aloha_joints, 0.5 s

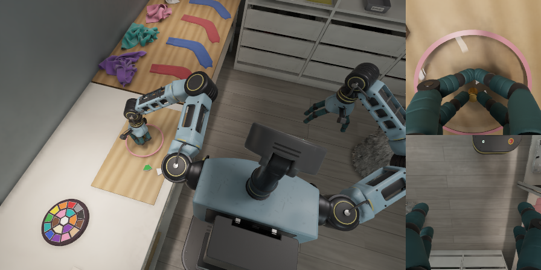R joints 105 52 -72 107 -71 115 150, 412 -212 1091, 0 0 -100, 0 100 0, 112, tips 19 -66 131, 19 66 131, -19 66 131, -19 -66 131. L joints 108 -4 115 118 -101 -57 141, 260 514 827, -9 4 -99, 38 92 0, 0, tips 19 6 128, 19 -4 127, -19 -13 130, -19 12 130. Torso joints 630. Base. Camera -174 102 1791, 49 12 -86, 28 -96 2
[1.891, -0.070, 2.013, 2.063, -1.765, -0.993, 2.469, 0.00, 0.019, 0.006, 0.128, 0.019, -0.004, 0.127, -0.019, -0.013, 0.130, -0.019, 0.012, 0.130, 1.831, 0.909, -1.262, 1.863, -1.244, 2.005, 2.623, 1.00, 0.019, -0.066, 0.131, 0.019, 0.066, 0.131, -0.019, 0.066, 0.131, -0.019, -0.066, 0.131, 0.630, 0.000, 0.000, 0.000]

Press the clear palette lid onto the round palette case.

[1.971, -0.004, 1.892, 2.133, -1.843, -1.026, 2.339, 0.00, 0.019, -0.005, 0.122, 0.019, 0.013, 0.117, -0.019, 0.014, 0.116, -0.019, -0.014, 0.116, 1.832, 0.908, -1.261, 1.863, -1.242, 2.006, 2.624, 1.00, 0.019, -0.066, 0.131, 0.019, 0.066, 0.131, -0.019, 0.066, 0.131, -0.019, -0.066, 0.131, 0.630, 0.000, 0.000, 0.000]
